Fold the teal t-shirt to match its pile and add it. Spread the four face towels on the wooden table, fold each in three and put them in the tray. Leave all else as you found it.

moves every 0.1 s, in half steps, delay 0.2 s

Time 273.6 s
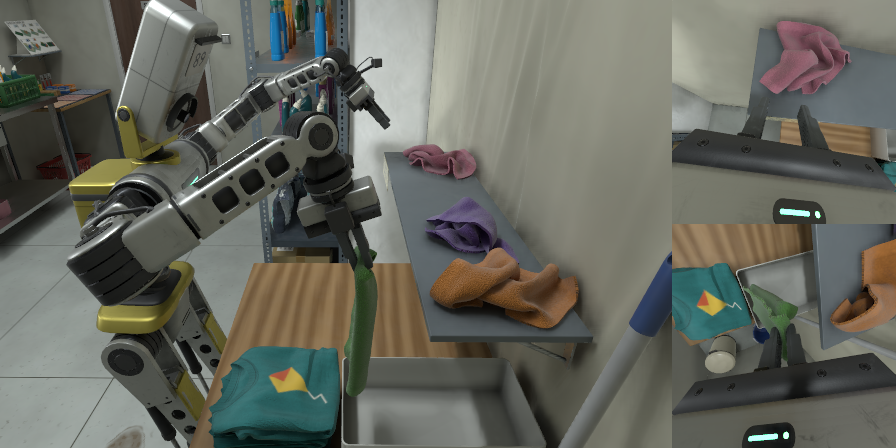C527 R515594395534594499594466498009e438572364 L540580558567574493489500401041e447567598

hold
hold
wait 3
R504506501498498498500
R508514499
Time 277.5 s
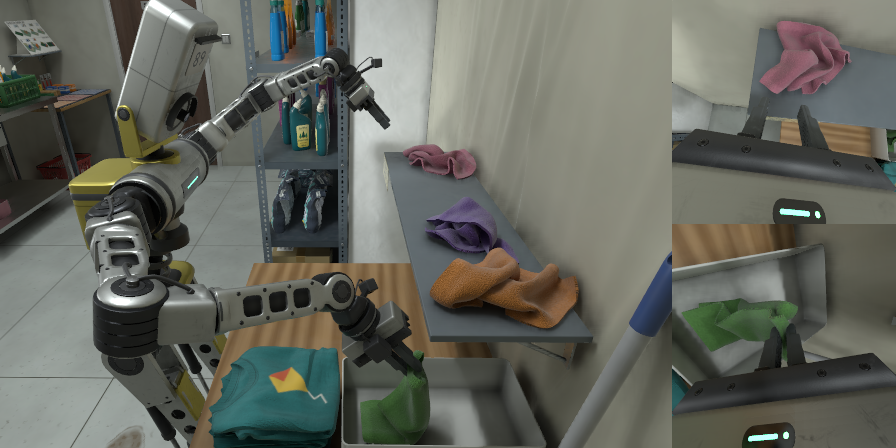C527 R539648395566575498575434499009e440591362 L540580558567574493489500401041e447567598

hold
hold
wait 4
R508502499
R514508500500500498500
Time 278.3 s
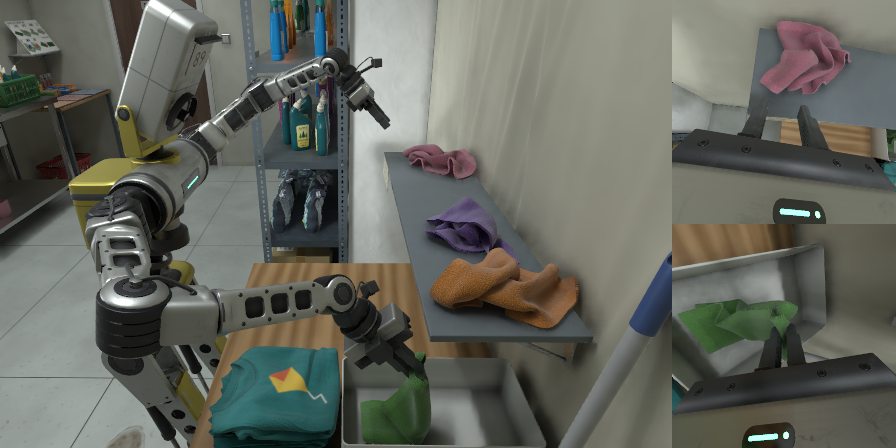C527 R539648395567574498574433499009e440591362 L540580558567574493489500401041e447567598

R520514501
R524516499
R529518498500500498500
R533520498
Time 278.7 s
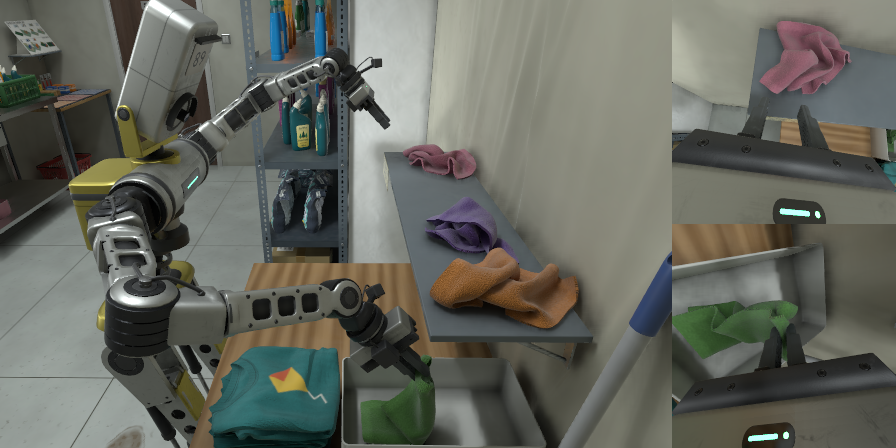C527 R542650395567574498574433499009e443592363 L540580558567574493489500401041e447567598

R534520500501500496500
R532522500
R531522498
R532520500498500498500
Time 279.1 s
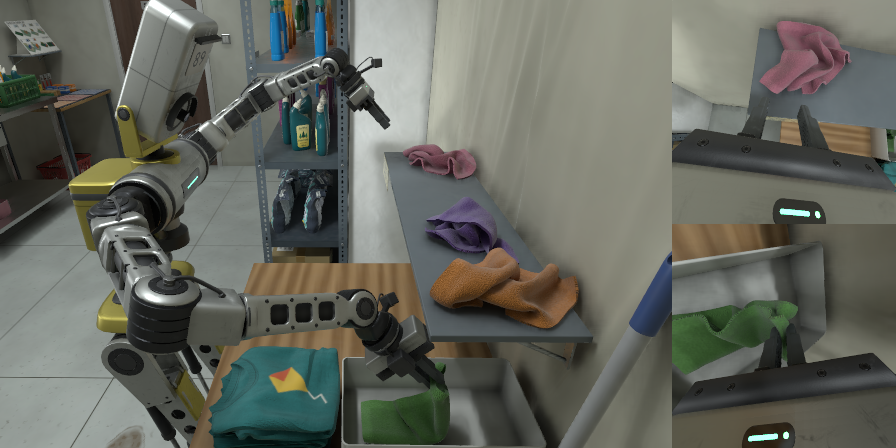C527 R548654394568573499573432498009e448593367 L540580558567574493489500401041e447567598

R532522500
R532522500501500496500
R531522498e523506521
R531522498
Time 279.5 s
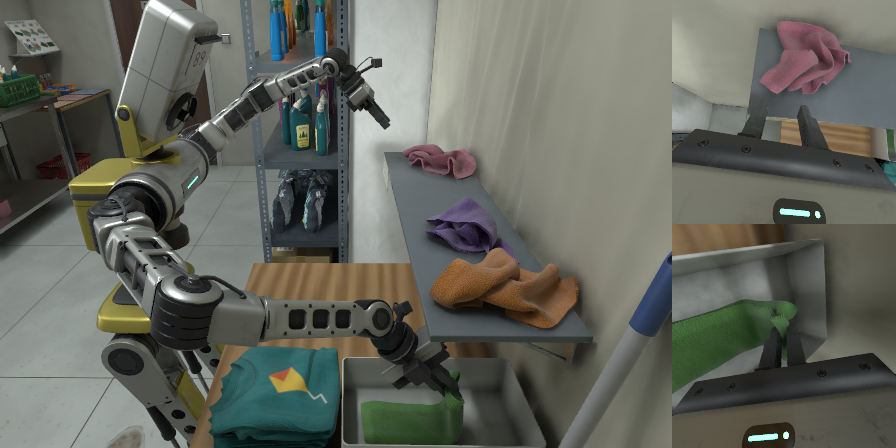C527 R556660394569573498573431499009e454596371 L540580558567574493489500401041e447567598

R530522500
R530524500 L500500500
R531524498
R531524498
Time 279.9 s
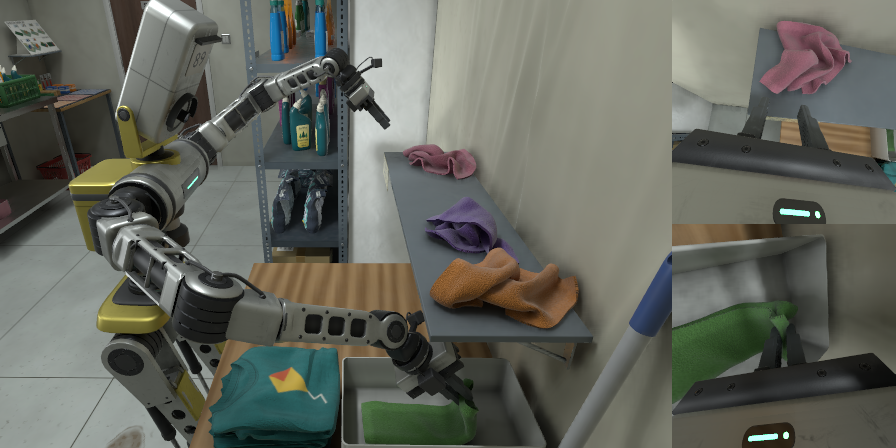C527 R563665394569572498572431499009e459598376 L540580558567574493489500401041e447567598

R530524500
R530522500
R526522499
R525522497
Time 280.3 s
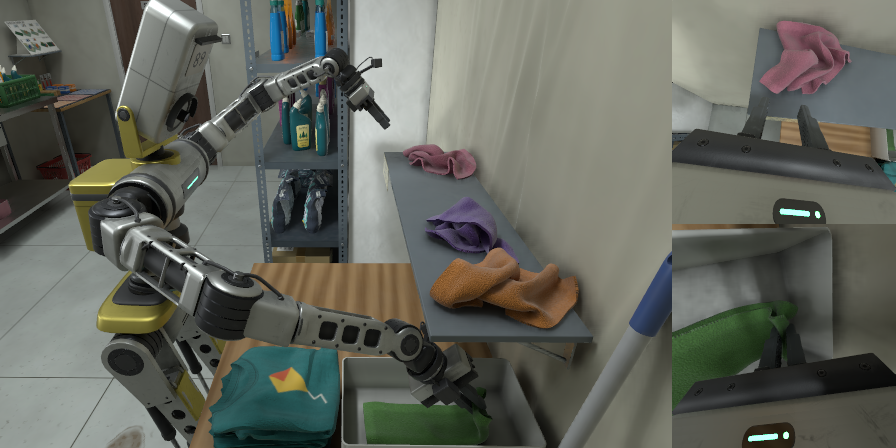C527 R569669394569572499572431498009e465603383 L540580558567574493489500401041e447567598

R520516499
R514512500
R508506499
hold
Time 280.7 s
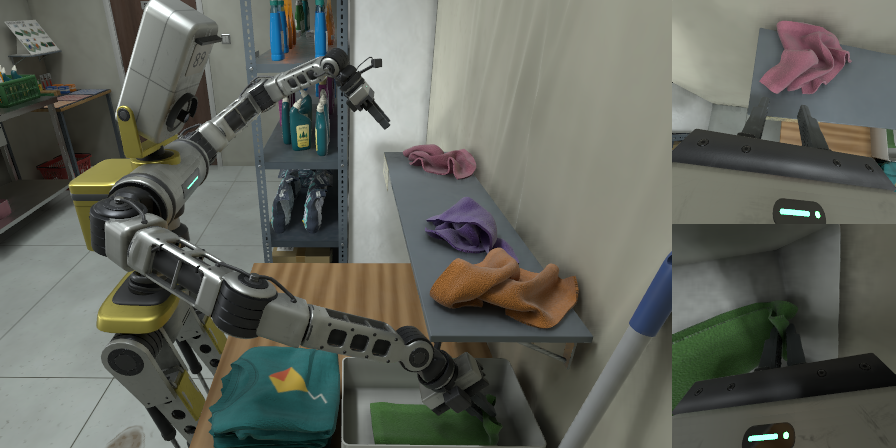C527 R574674394569572499572431499009e469608390 L540580558567574493489500401041e447567598

hold
R502498500
hold
hold
R500500500
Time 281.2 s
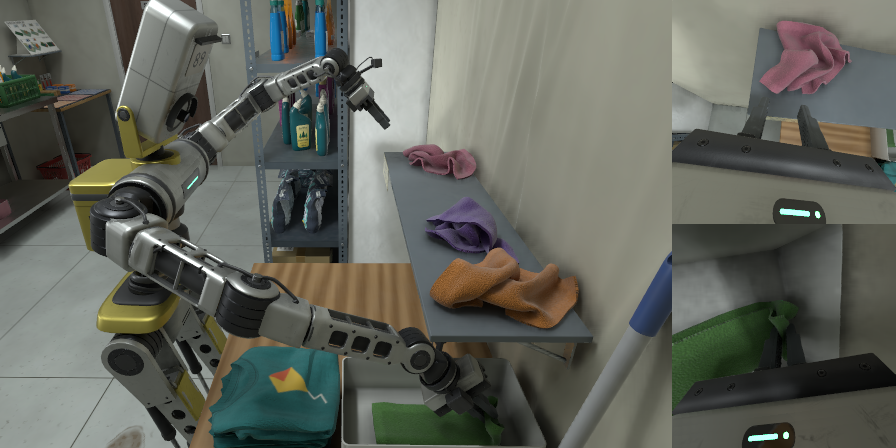C527 R575675394570572498572430499009e469609392 L540580558567574493489500401041e447567598

hold
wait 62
R502508500
R504514501
R504518501
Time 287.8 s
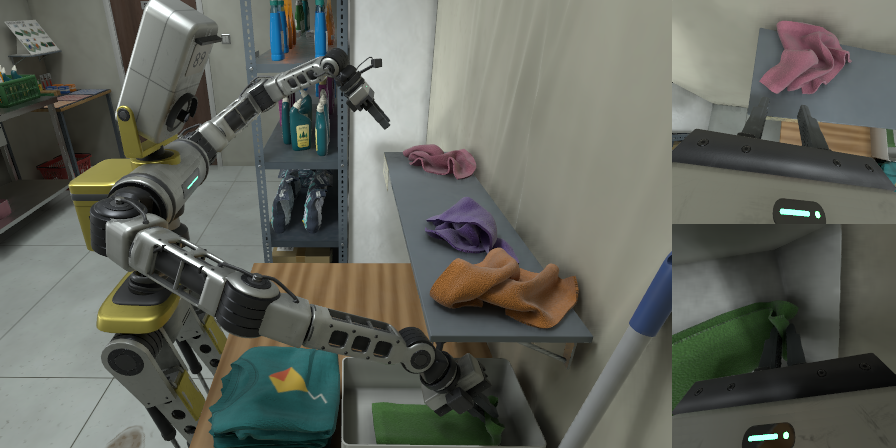C527 R575675394570572498572430499009e469609392 L540580558567574493489500401041e447567598

R504516499500500500511
R502510498
hold
hold
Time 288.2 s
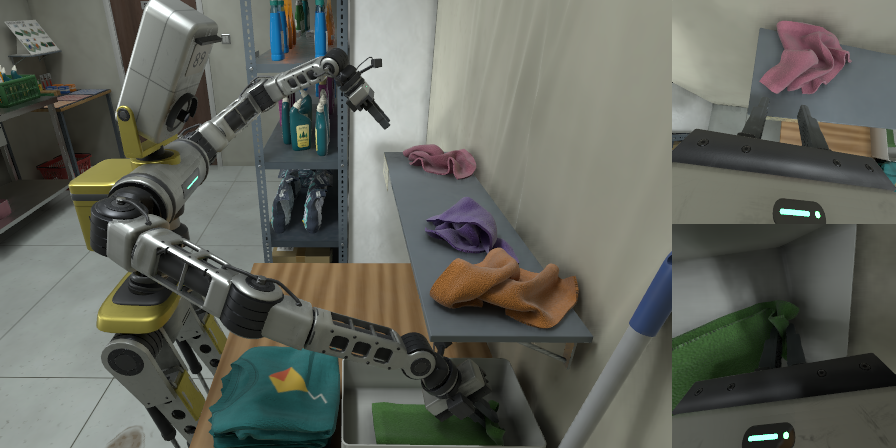C527 R576678394570572499572430498019e470612395 L540580558567574493489500401041e447567598

R500506500500500500509
R502502500
R504504501
R510500499
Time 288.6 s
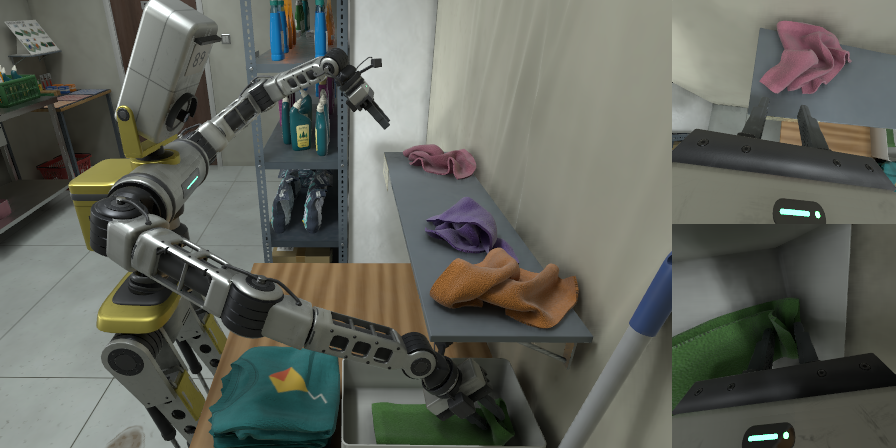C527 R576677394570571499571430498028e470612395 L540580558567574493489500401041e447567598

R514496500498500500500
R514490500498500498500
R512482502501500496500
R506470501499500490500
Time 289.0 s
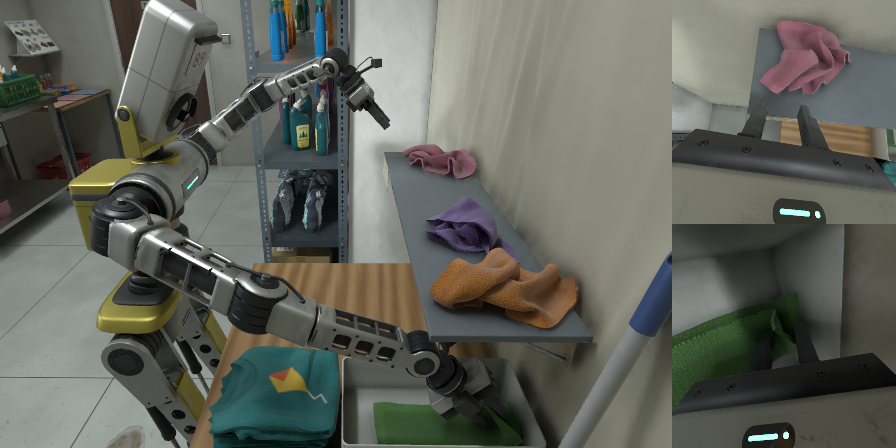C527 R578676394570571498571430499029e472613399 L540580558567574493489500401041e447567598

R498466500498500486500
R488468498500500486500
R484474500501500490500
R480476501501500492500
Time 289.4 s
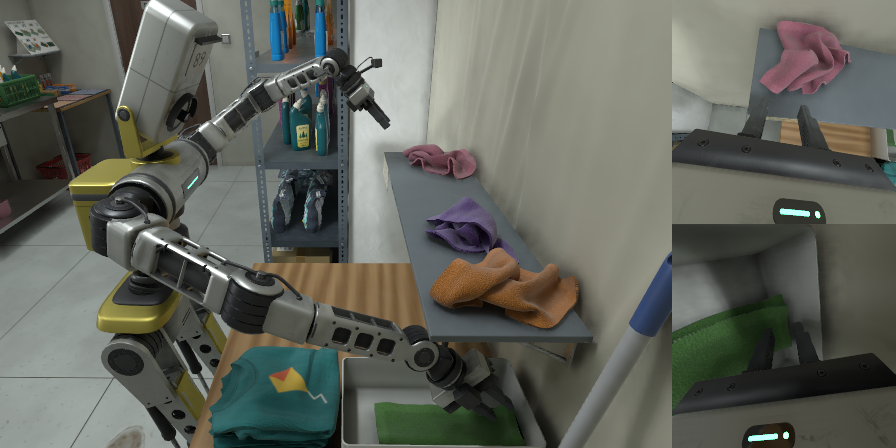C527 R579670394575566498566425499029e471609394 L540580558567574493489500401041e447567598

R478478501501500494500
R476482501501500494500
R476486501501500494500
R480490499
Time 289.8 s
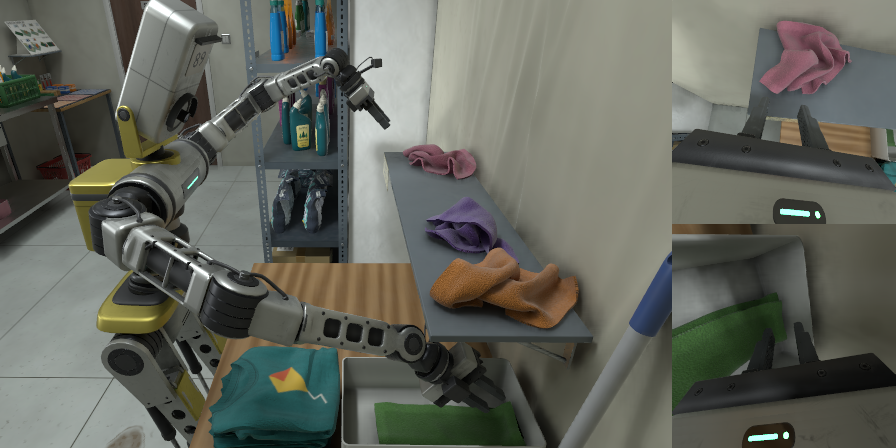C527 R575665394579561498561421499029e466604385 L540580558567574493489500401041e447567598

R486492500500500498500
R492496499
hold
R500500500
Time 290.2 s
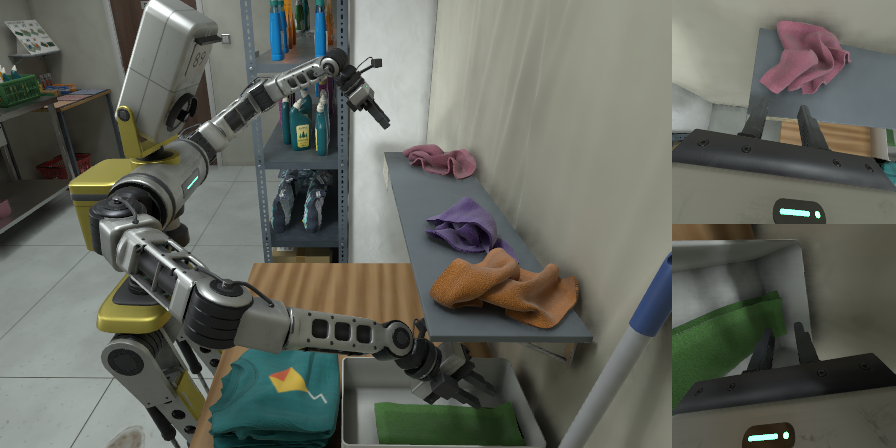C527 R571663394581559498559419499029e462603379 L540580558567574493489500401041e447567598

hold
R498500500
R490502499499500504500
R478506497501500510496e495482491
R468510498500500516500e491476489
R460514497499500520495e493474489
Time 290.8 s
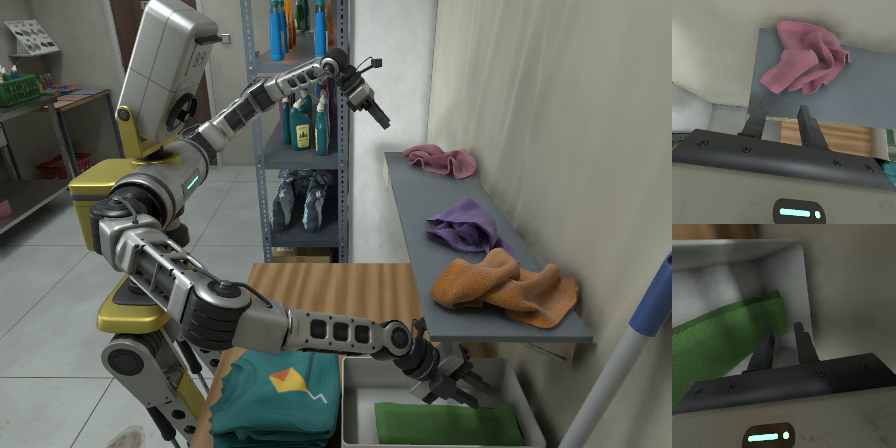C527 R570663394580560498560420499029e461603378 L540580558567574493489500401041e447567598

R456522496501500524500
R454526496501500526500
R456528500501500526500
R458530500501500526500
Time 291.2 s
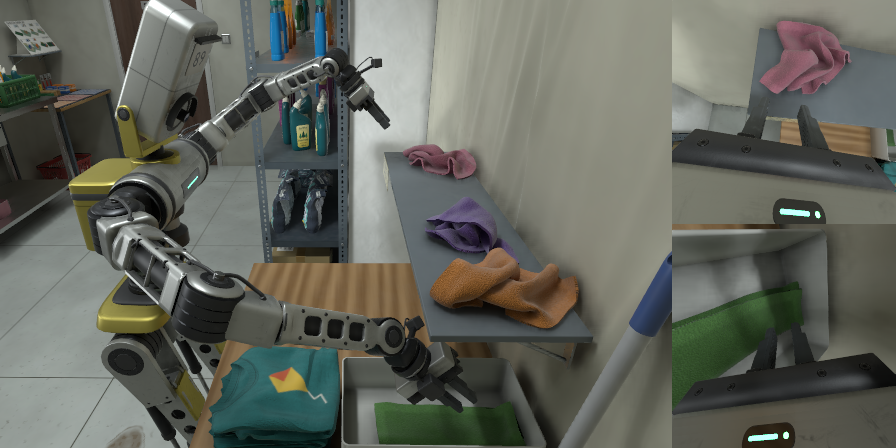C527 R561666393571571498571429499022e459598376 L540580558567574493489500401041e447567598

R466532500501500522500
R472534498501500520500
R478530501500500516500
R484524502500500512500
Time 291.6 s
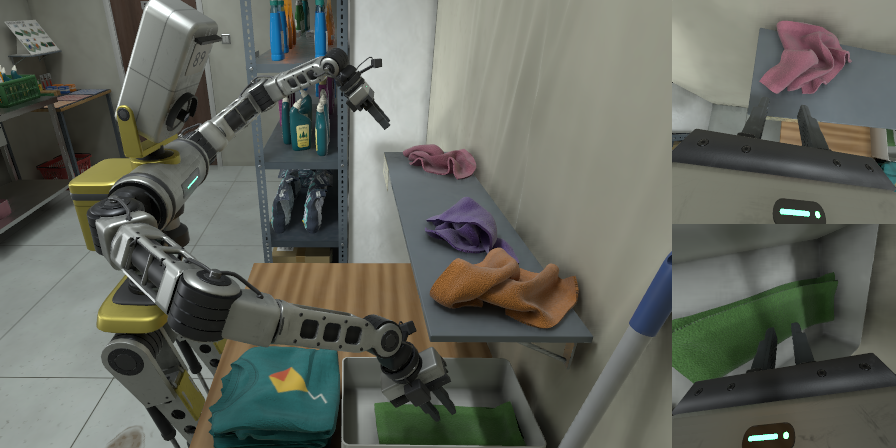C527 R553673393557582499582443498022e459597375 L540580558567574493489500401041e447567598

R492520501501500508500
R496516499499500506500
R498510500
R496508499
